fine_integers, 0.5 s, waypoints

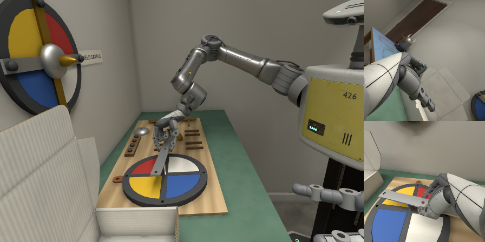R 626 -220 107, 20 48 -85, 90 -43 -3, 14, tips 15 29 134, 16 71 135, 7 48 68, -11 47 60. L 538 296 250, 81 -59 2, -58 -81 -9, 104, tips 9 10 133, 25 -112 135, 6 -113 135, -11 -113 131. Base. Camera 747 447 452, -26 -90 -34, -96 29 -4
62626,-21961,10676,-23360,-14557,-6340,1419,1509,2926,13382,1610,7103,13494,742,4827,6783,-1061,4682,6016,53796,29649,24960,18394,-6900,19381,10370,877,987,13310,2492,-11247,13485,647,-11254,13531,-1140,-11324,13129,0,0,0

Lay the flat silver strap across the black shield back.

64284,-17211,9369,-21864,-15862,-6564,0,1308,3725,13183,1710,6376,13324,741,4829,6775,-1060,4689,6019,53768,29598,24975,18379,-6915,19384,10370,877,986,13311,2492,-11248,13484,647,-11251,13532,-1140,-11323,13129,3,-9,-5
